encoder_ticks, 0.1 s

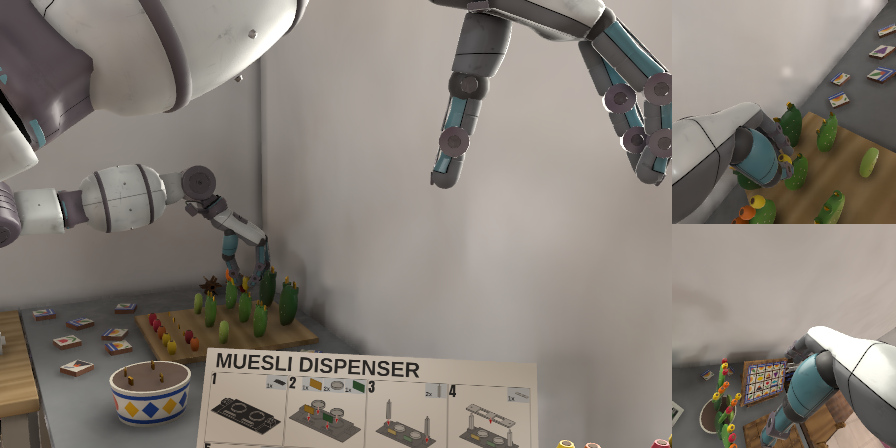R joints 71 69 -32 92 47 -91 42, 697 -651 560, 8 -6 -99, 80 -59 10, 119, tips 21 -14 152, 30 130 154, 6 130 155. L joints 39 44 -11 70 56 -64 -25, 759 564 131, 0 5 -100, -96 28 2, 9, tips 22 -43 153, 34 -73 155, 9 -72 155. Torso joints 558. Camera 363 -1115 629, 34 92 -21, 94 -35 1
2854,2829,1689,3093,2583,1010,2526,119,21,-14,152,30,130,154,6,130,155,2495,2544,1918,2845,2680,1325,1763,9,22,-43,153,34,-73,155,9,-72,155,558

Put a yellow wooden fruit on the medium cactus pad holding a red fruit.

2854,2829,1689,3093,2583,1010,2526,119,21,-14,152,30,130,154,6,130,155,2496,2542,1917,2842,2679,1327,1761,0,21,-48,152,33,-71,154,9,-68,153,558
